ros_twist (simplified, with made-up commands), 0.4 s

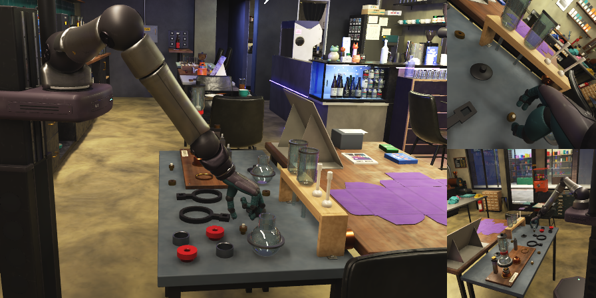R 589 -109 59, 0 0 -100, 98 21 0, 34, tips 15 22 124, 24 71 126, 6 71 125, -9 40 66, -21 39 59. Base. Camera 597 -1229 544, -6 96 -26, 100 7 3

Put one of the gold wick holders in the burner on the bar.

twist: {linear: {x: 0.001, y: 0.002, z: -0.019}, angular: {x: 0.00, y: 0.00, z: 0.00}}
gripper: {position: 0.034}
thumb: {thumb_x: 0.000, thumb_y: 0.000, thumb_z: 0.000}
index: {index_x: 0.000, index_y: 0.000, index_z: 0.000}
middle: {middle_x: 0.000, middle_y: 0.000, middle_z: 0.000}
ring: {ring_x: 0.000, ring_y: 0.000, ring_z: 0.000}
little: {little_x: 0.000, little_y: 0.000, little_z: 0.000}
cmd_vel: {linear: {x: 0.000, y: 0.000}, angular: {z: 0.000}}
